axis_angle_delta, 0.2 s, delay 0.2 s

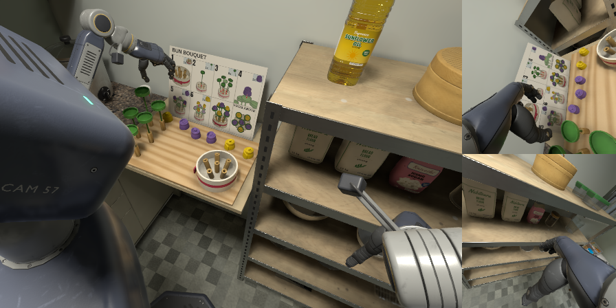R 421 -240 285, 9 14 -99, 98 -18 7, 96, tips 15 -12 123, 21 106 124, 4 106 125, -13 107 122, -28 104 102. L 424 540 275, 18 22 -96, -92 40 -8, 66, tips 15 -7 124, 24 -87 125, 6 -87 125, -10 -40 66, -21 -39 60. Base. Camera 97 -196 699, 47 50 -72, 75 -66 3

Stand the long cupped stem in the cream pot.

right position: 0.0 0.0 0.0; rotation: 0.89 0.45 -0.04 0.1; thumb: 0.0 0.0 0.0
left position: -3.2 8.0 -4.1; rotation: 0.53 -0.05 -0.84 15.5; gripper: 6.6; thumb: 0.0 0.0 0.0; index: 0.0 -0.1 0.0; middle: 0.0 0.0 0.0; ring: 0.0 0.0 0.0; little: 0.0 0.0 0.0
base: 0.0 0.0 0.0
